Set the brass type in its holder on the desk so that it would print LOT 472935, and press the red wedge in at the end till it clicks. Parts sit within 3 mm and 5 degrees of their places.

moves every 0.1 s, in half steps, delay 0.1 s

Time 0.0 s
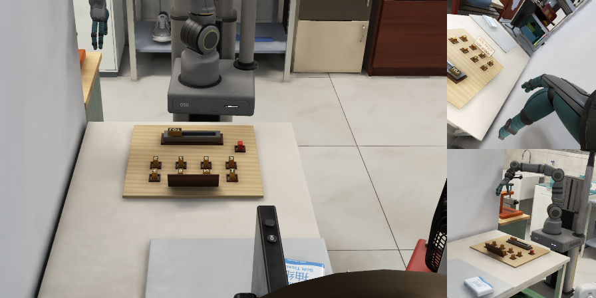C534 R419679658500600500497500400081t513490603i518589604m503590605e483638724

hold
Rm500499500
Ri498500500m500484499
Ri496500500m500463488
Ri496500500m501452468
Ri497500500m502463463
Rm502483472
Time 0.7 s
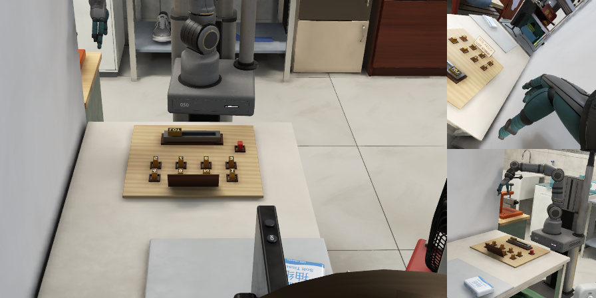C534 R419679658500600500497500400065t513490603i514589604m504546586e483638724

hold
Rm500498494
R500500498m500500496
R505502493t500506501i500495501
R513508482t500511501i500489501
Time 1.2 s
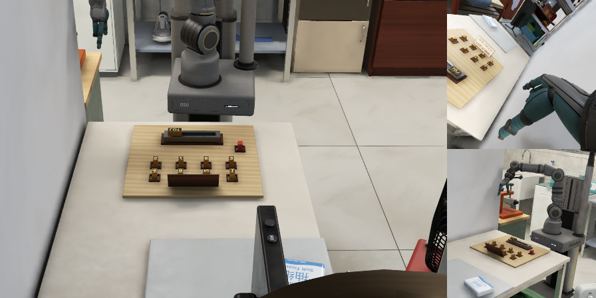C534 R419679658500600500497500400061t513490603i513589604m505536564e483638724

R528516464t500512501i500488501m500500499
R543526444500498500500t500513500i500487500
R557536425t500512500i500488500
R569544411500496500500t500502500i500497500
R577550402t501516499i501484499m500500499
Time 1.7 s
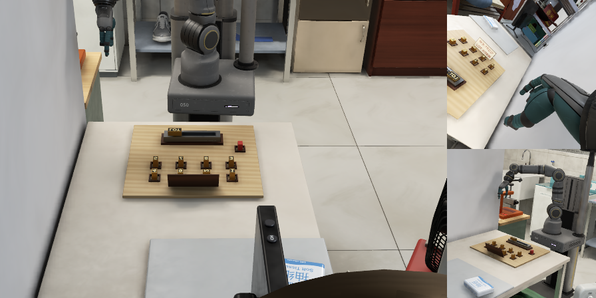C534 R426684649500600500498500400033t513507605i513570605m505537562e484638724

R579554398500496500500t500502500i500497500m499500500
R579558400500496500500t499503500i499498500m500500501
R577562400t499498500m500500501
R577566404498496500500
R574572406498496500500
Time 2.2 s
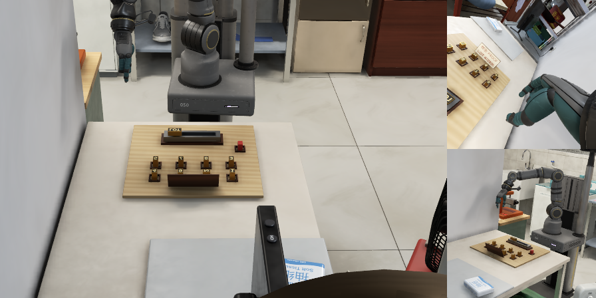C534 R442695629500600501501501400027t512512605i513566605m505537563e483638720

R572576409498496500500
R567580415500496500500
R557574427
R545564442
R530546460498498500500
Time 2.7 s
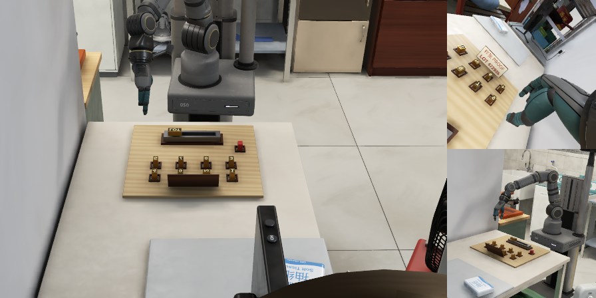C534 R455710612500600501503501400027t512512604i512566605m505537563e479640709

R518528474
R510516487
hold
hold
R500500498
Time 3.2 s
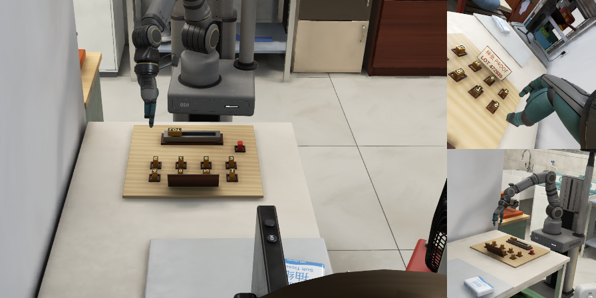C534 R458715608500600500504500400027t512512604i512566605m505537563e477642704

hold
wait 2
R500510488
R502522474
R505542450
R508558430
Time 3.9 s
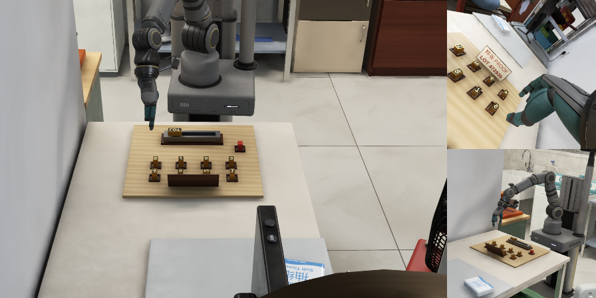C534 R459717606500600500504500400027t512512604i512566605m505537563e477642703

R510576415
R511586409
R509586423
R506578442
R505556466
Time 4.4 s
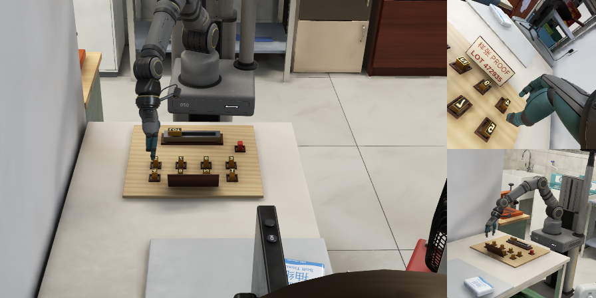C534 R461732590500600501504501400027t512512604i512566605m505537563e473651687

R502536484
R501518494
hold
R498504500
hold
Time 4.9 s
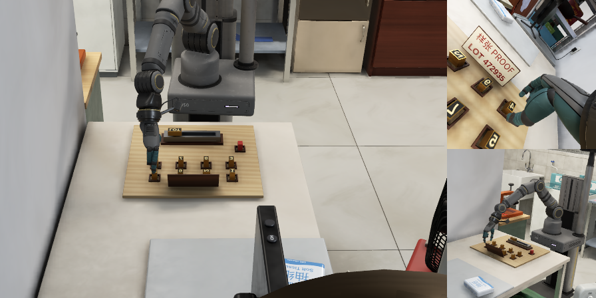C534 R461738587500600500504500400027t512512604i512566605m505537563e472656682

hold
R500500500
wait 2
R500508500t500506500i500495500
R500516500
R500524500i500495500
R498524500t500505500i500495500
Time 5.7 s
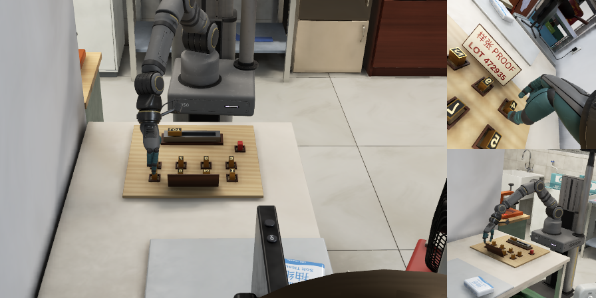C534 R461740587500600500504500400020t512517605i513562605m505537563e472656681

R498520500t500504500i500495500
R498514500t500504500i500495500
R500510500t500504500i500494500
Rt500505500i500494500
Rt500505500i500494500
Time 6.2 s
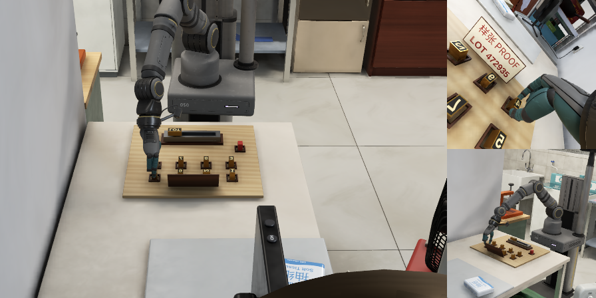C534 R461743587500600500504500400011t513522605i513555606m505537563e471658680

Rt500504500i501494500
Rt501503499i501496499m500500499
Rt501507498i502492497m500500497
Rt501511497i502489496
R500498500m500500497
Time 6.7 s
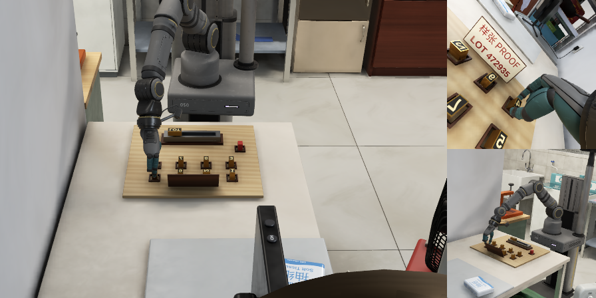C534 R461743587500600500504500400008t513524605i514552605m505537561e471658680

R500486500t501512497i501489497m500500497
R500468502
R502444512m500500497
R508428527
R521436562
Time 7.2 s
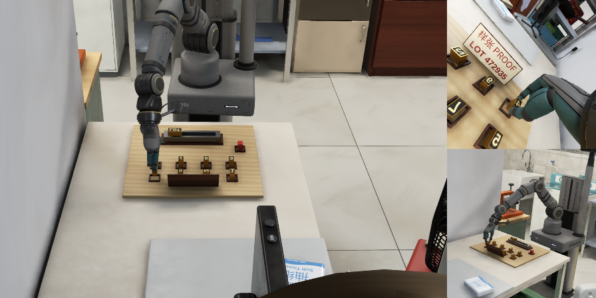C534 R461738588500600500504500400008t513524605i513552606m505537557e471656681

R533458592i502489496m500500498
R542480617
R546492628
R548498632m500500498
R548500632
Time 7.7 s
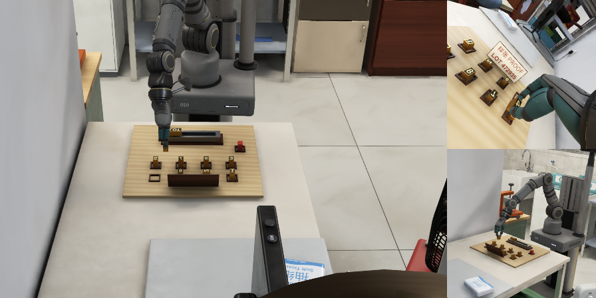C534 R468731607500600499504499400008t513524605i514552605m505537555e476645697

R546500630
R543502623
R535504604
R528508583
R519508553
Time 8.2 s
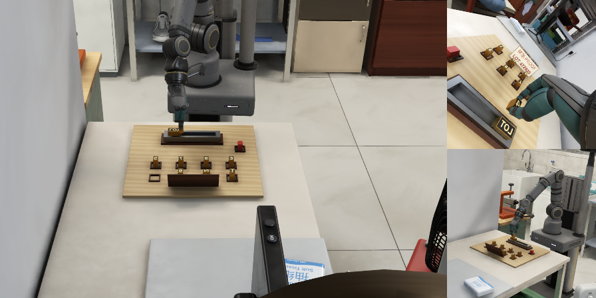C534 R477731631500600499504499400008t513524605i514552605m505537553e485638717

R510508532
R504506515
hold
hold
R498502500
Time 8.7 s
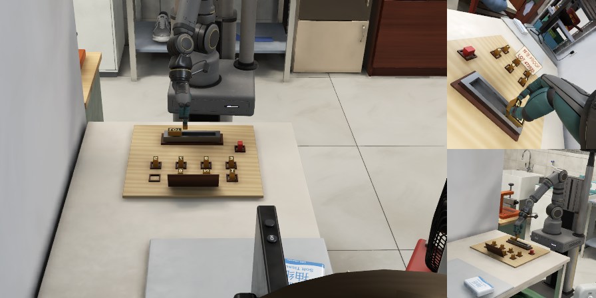C534 R479733636500600500504500400008t513524605i514552605m505537553e488638723

hold
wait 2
R498504498500502500500
R498508498
R498516498
R498524498
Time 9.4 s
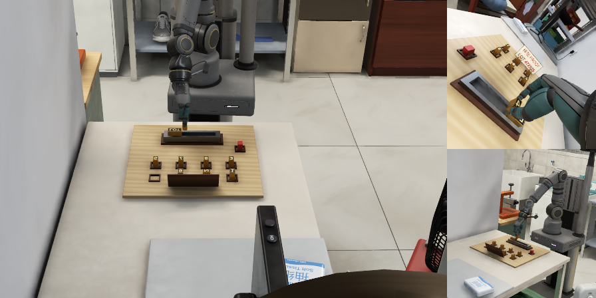C534 R479733636500600500503500400008t513524605i514552605m505537553e488638722

R500530500
R500530500
R498526502
R494522499
R494516499t502512497m500501499
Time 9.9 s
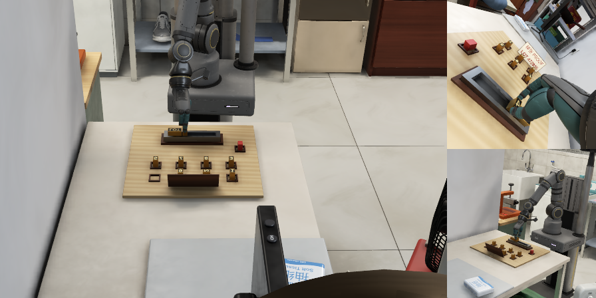C534 R479739636500600500503500400008t513524605i514552605m505537553e486638718

hold
R496504499
hold
hold
hold
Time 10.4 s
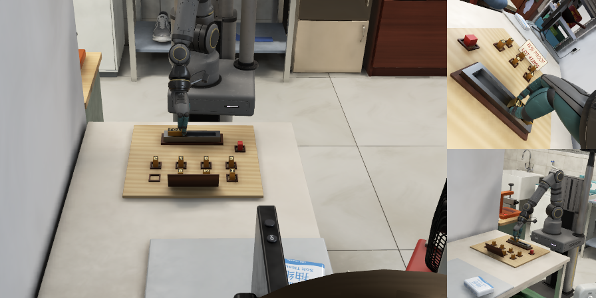C534 R478741636500600500503500400008t514524605i514552605m505538552e485638716

hold
R500502498t500506499i500495499
Rt499500500i500499500
R498502498t500499500i500501500
R498502500t500498500i500501500
Rt500498500i500502500
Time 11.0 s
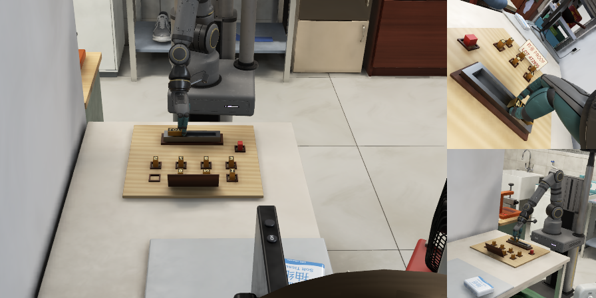C534 R478741636500600500503500400010t513523605i513553606m505538552e485638716

R498498500t500497500i500503500
R500486500t500493499i500510499m500499504
R499472494t500491499i500515499m500498506
R500460472i500511500m500499507
R498460441i500505500m500500505
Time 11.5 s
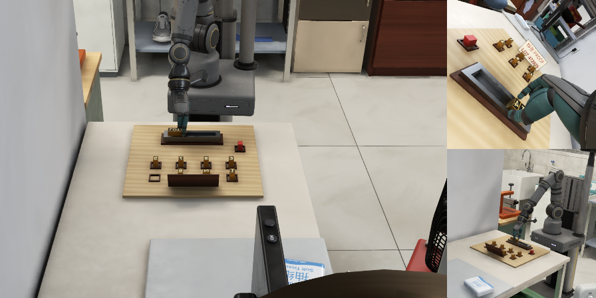C534 R478739636500600500503500400020t513516604i513561605m505537556e485638717

R499470407m500500504
R499484381
R499496368m500500502
R499504368i499500500
R500512389
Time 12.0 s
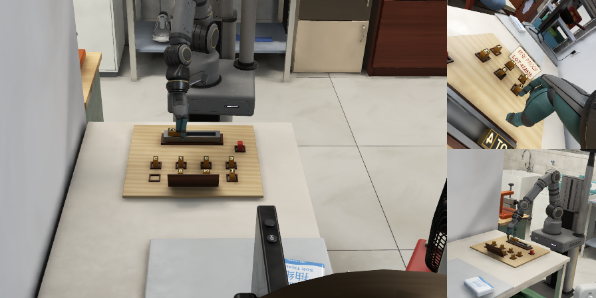C534 R478734619500600500503500400027t513512604i513566605m505536562e482640707

R500520417
R499522449
R500518474
R499512490
hold
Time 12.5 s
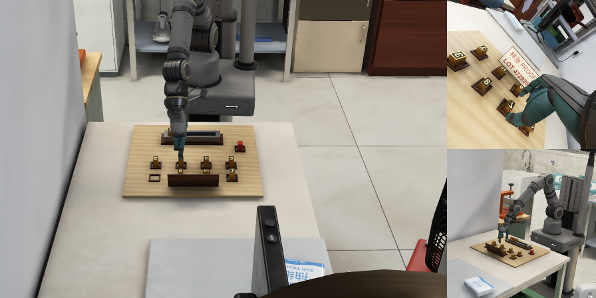C534 R478737603500600500503500400027t513512604i512567605m505536562e480646693

R500502500500498500500
R500502500
hold
hold
hold
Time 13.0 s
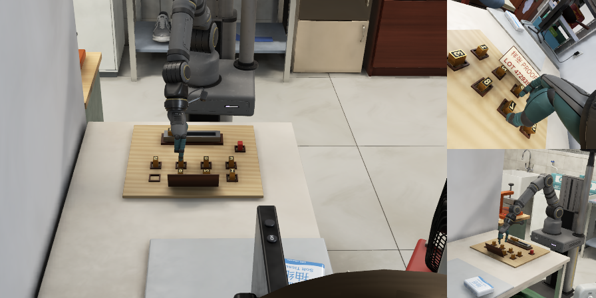C534 R478738603500600500504500400027t513512604i512567605m505536562e480646693

R498508500t499503500i500497500
R498516500t499505500i500495500
R500524500t500505500
R500524500t500504500i500495500
R500520500t500504500i500495500
R500516500
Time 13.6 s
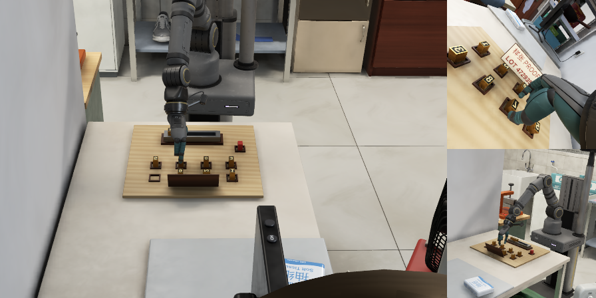C534 R478741603500600500504500400020t513517604i512562605m505536562e479647691

Rt500503500i500495500
Rt500503500i500495500
R498502500t500503500i500495500
Rt500503500i500495500
Rt500503500i501495500
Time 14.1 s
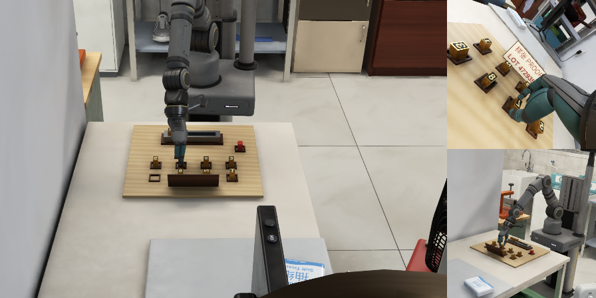C534 R478743603500600500504500400013t513521604i513555605m505536562e478648690

Rt500504500i501495500
Rt500504500i500500499
R500498500t500502500i500496499
R500486500t501506498i501491497m500500498
R500470500500496500500t501509497i502488496m500500497
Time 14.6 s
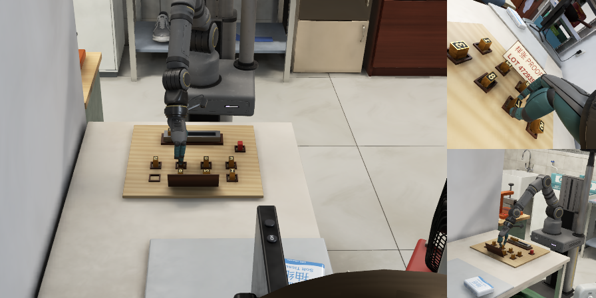C534 R478743603500600500504500400009t513523605i513553605m505537562e478648690

R500458500500482500500t501510497
R499452504500464498500t501511497i502489497m500500497
R501454510500442498500
R500456516498426498500m500500497
R503464523498416500500
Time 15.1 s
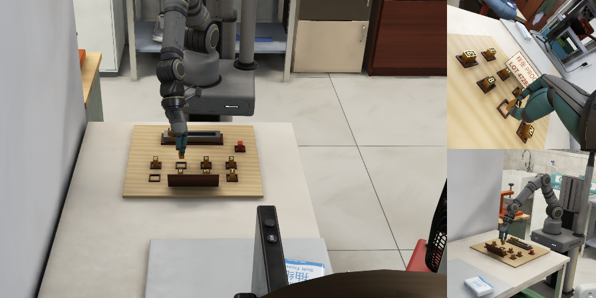C534 R478736604500600501524501403008t513523604i514551605m505537558e474647694

R502474529498414500500
R504484531500412498500m500500497
R503492533500412498500
R503496533500412498500e462528480
R503498533500412500500
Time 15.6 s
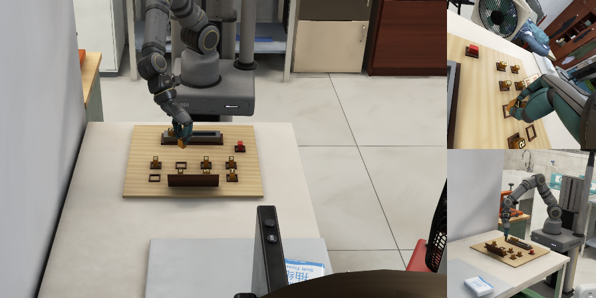C534 R479732610500600500574500433008t513523604i514551605m506537554e462650695

R503500533500412500500m500501498
R504500531500412500500
R504500531500414498500
R504500531500414500500
R504500531500414500500
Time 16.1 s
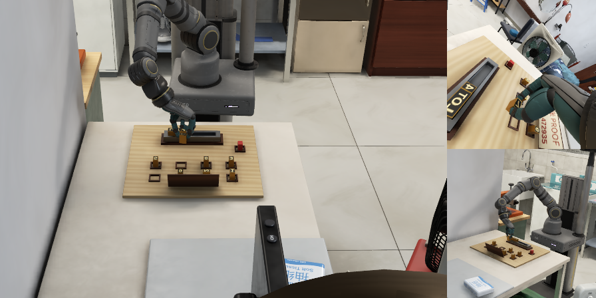C534 R479732616500600500599500486009t513523604i514551605m506538552e457656690

R504500531500412500500
R504500531502412500500
R504498531502412500500
R504498531502414500500
R503498533500414500500
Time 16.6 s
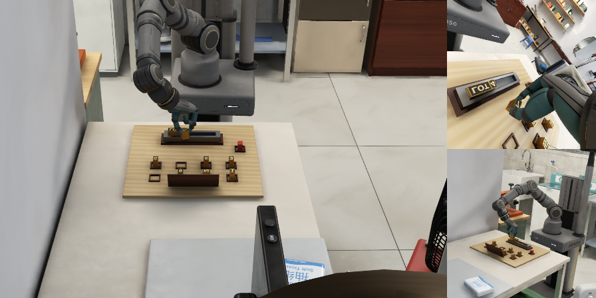C534 R480732622500600500589500545009t513523604i514551605m506538552e457662683

R503500533500414500500
R505500535500414500500
R505500535500414500500
R505498537500414500500
R504498539500414500500
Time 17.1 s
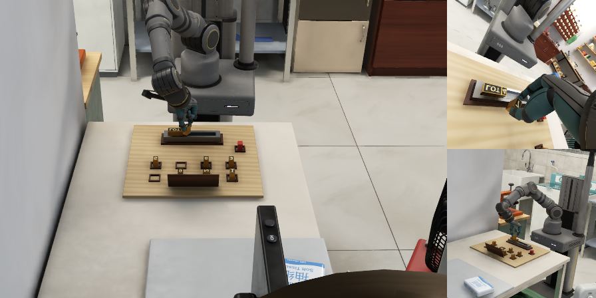C534 R481732629500600500549500587009t513523604i514551605m506538552e460664679

R504500539500418502500
R505502535500430502500
R504504531500446502500
R503504523502466500500
R500504516502482500500
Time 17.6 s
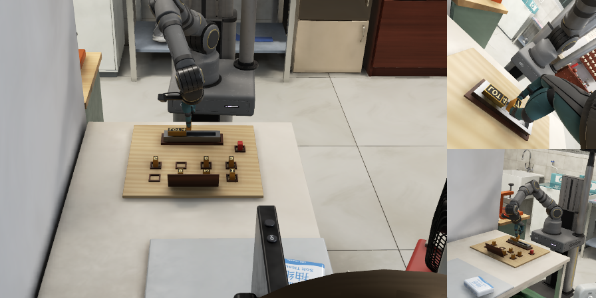C534 R482732636500600499502501600009t513523604i514551605m506538552e463661680

R499504508
R499504504
hold
hold
hold
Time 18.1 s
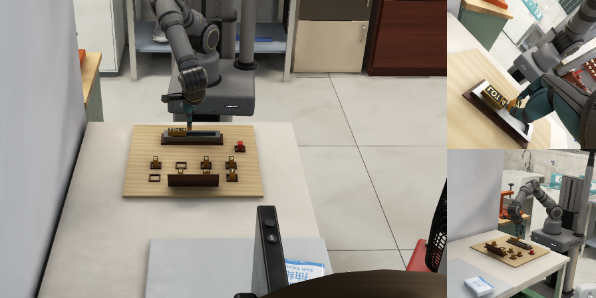C534 R482733637500600500496500600009t513523604i514551605m506538552e464660681

hold
Rt502511497
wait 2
R500502500
R500506500
R500514500
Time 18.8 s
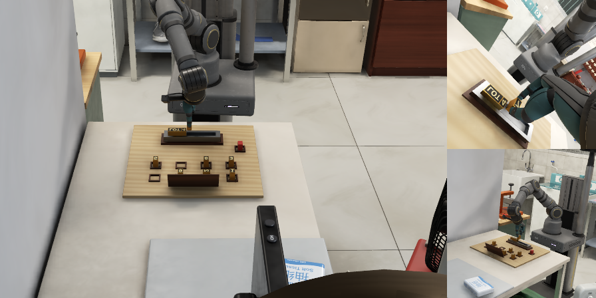C534 R482733637500600500496500600009t514523604i514551606m506538552e464660681

R498522500
R498526500
R498528500
R498526502
R496522501
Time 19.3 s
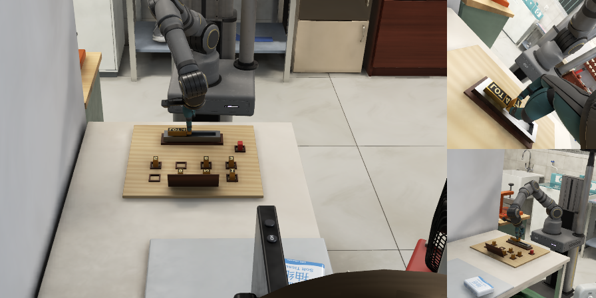C534 R482737637500600500497500600009t514523604i514551606m506538552e463662680

R496514499
R496508499
hold
hold
hold
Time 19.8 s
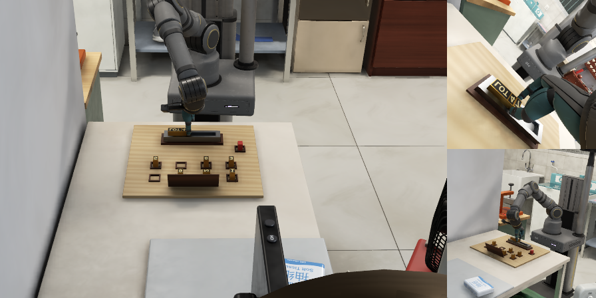C534 R482740637500600500496500600009t514523604i514551606m506538552e463663679

R498502500t501508498i501492497
R498504500t500503499i500497499
Rt500499500i500501500
Rt500499500i500501500
R500502500t500498500i500502500
R500498500t501498500i500502500
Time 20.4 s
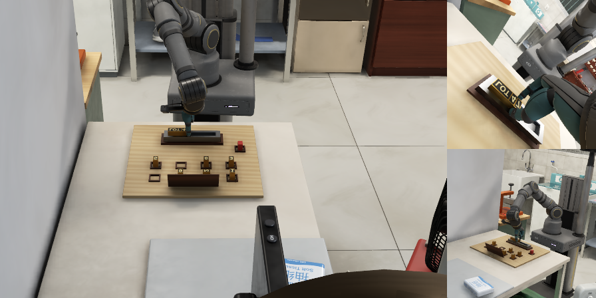C534 R481741637500600500497500600011t513521604i513553606m506538552e463663679

R500486500t501494500i500508500m500500501
R501470496500504498500t500489500i500516499m500499505
R506460473500524498500t499492500i499513499m500498506
R514460445499546496500t499496500i499507500m500499507
R522472420499568494500m500500505
R525484409497580493500m500501504
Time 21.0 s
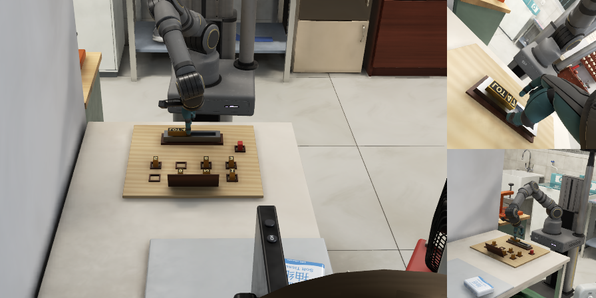C534 R482736634501600500506500600027t513512604i513567605m506536558e463663678

R525494409497586492500
R525498411497588493500
R525500413495590493500
R524500415495592493500
R524500415493592493500
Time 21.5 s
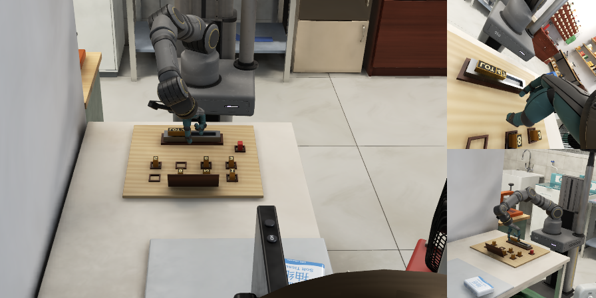C534 R487734617504600497559500581027t513512604i512567605m506537562e464673671

R525500413493592495500
R525500409490590497500
R528502407490586497500
R527508413492576497500
R523518425494562499500
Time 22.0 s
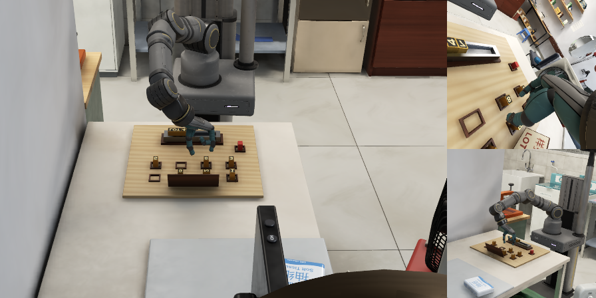C534 R493734599503599490595500532027t513512604i512567605m506537562e464676670

R516522448496540499500
R508520471496522499500
hold
R500508498
hold
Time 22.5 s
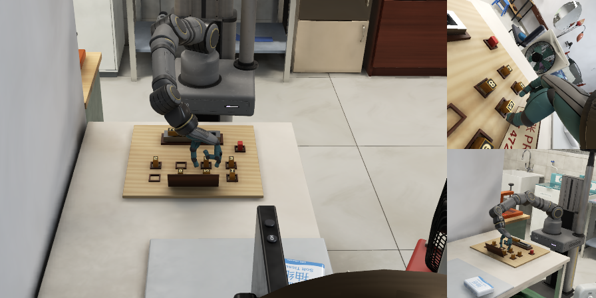C534 R496738589501599487600500504027t513512604i512567605m506537562e466678668

hold
hold
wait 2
R498506500t500505500i500495500
R498514500
R498522500i501494500
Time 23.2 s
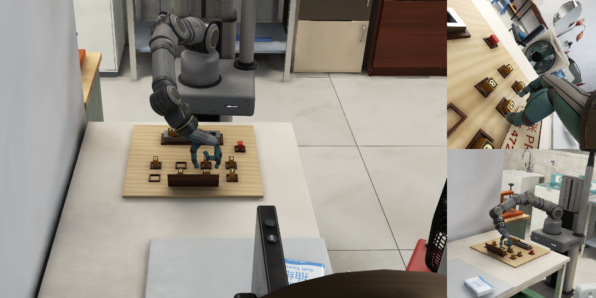C534 R496739589501599486600500504024t513514604i512564605m506537562e465678668

R500524500t500504500i501494500
R500520500t500504500i500494500
R500516500i500495500
Rt500503500i500495500
Rt500503500i500494500
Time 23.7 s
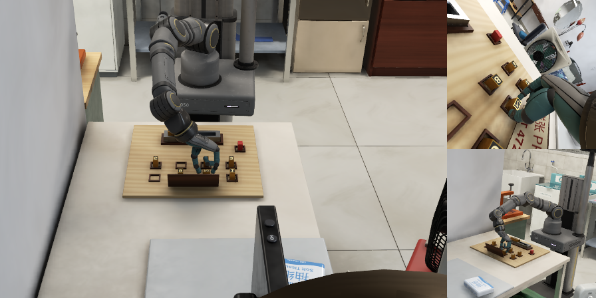C534 R496743589501599486600500504015t513520604i513556606m506537562e465680667

R500502500t500504500i500494500
Rt500504500i501494500
Rt500504500i500499499
Rt500502499i501495498
Rt500506498i501491497m500500498
R500496500t501510497i502487496m500500497
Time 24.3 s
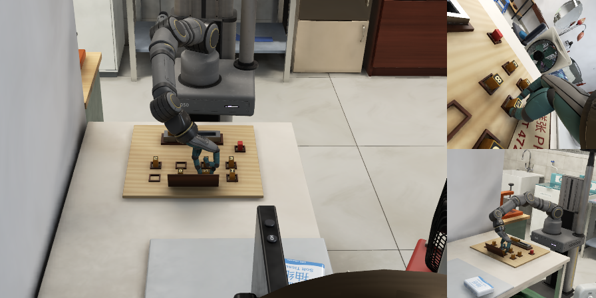C534 R496743589501599486600500504010t513523605i513552605m506537562e465680667

R498484500
R498466502500504500500i502489497m500500497
R496442514500520500500
R493428531500540500500m500500497
R488436557500562500500
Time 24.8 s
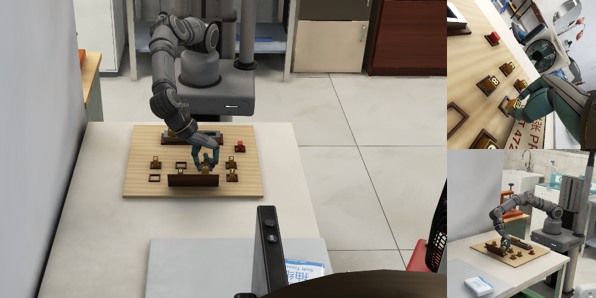C534 R496739589500599486600500501009t513522604i513550606m506537558e465677669

R484458581500578500500
R483482592500588500500m500500498
R482496596502592500500
R480502594502592500500
R481502590502592500500t501511497m500500498
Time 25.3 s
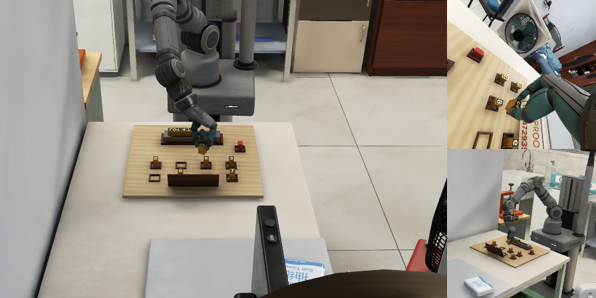C534 R493731603494599487588500453009t513522604i514550606m506537555e464653690

R479504590502590500500
R479502590500590500500
R478502594500588500500
R480500594500586500500
R483500588500574500500
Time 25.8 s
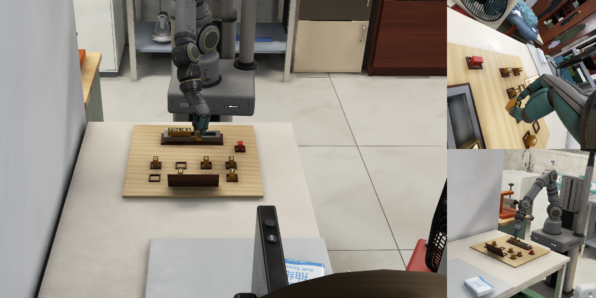C534 R489731621488599494544500410009t513523604i514550606m506537553e480639710

R485502579500562500500
R485504559500542500500
R488508539502526500500
R493506519
R497504508
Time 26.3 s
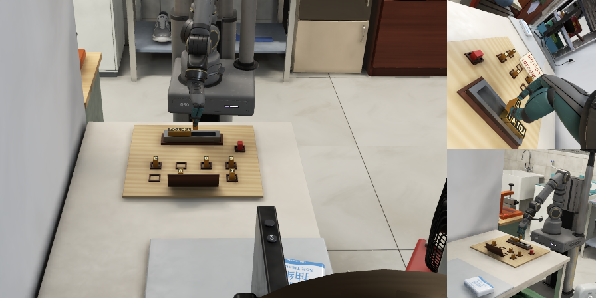C534 R486732635486599499506499400009t513523604i514550606m506537553e494638724

hold
hold
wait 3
R498504500
R498508498498500500500
R498518498
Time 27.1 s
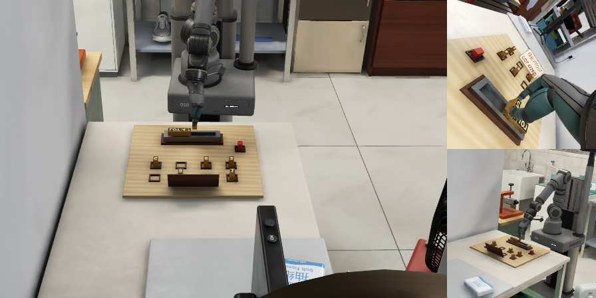C534 R486733637486599500504500400009t513523604i514550606m506537553e495638724

R498524498
R498530500
R498530500
R498526500
R496522499
